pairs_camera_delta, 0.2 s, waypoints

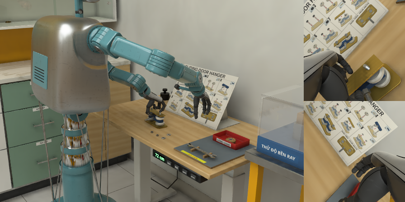R 235 61 1815, 0 95 31, 63 -24 74, 65, tips 15 7 124, 21 86 125, 4 87 125. L 21 71 2048, 0 93 36, -84 19 -51, 28, tips 15 -17 107, 16 -76 108, 6 -43 68. Base. Camera 749, 0 -95 -31

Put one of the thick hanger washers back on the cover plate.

R: grip=-1 thumb thumb_x=+0 thumb_y=+0 thumb_z=+0 index index_x=+0 index_y=+0 index_z=+0 middle middle_x=+0 middle_y=+0 middle_z=+0 | L: position x=+0 y=-4 z=-1 grip=+1 thumb thumb_x=+0 thumb_y=+0 thumb_z=+0 index index_x=+0 index_y=-1 index_z=+0 middle middle_x=+0 middle_y=+0 middle_z=+4
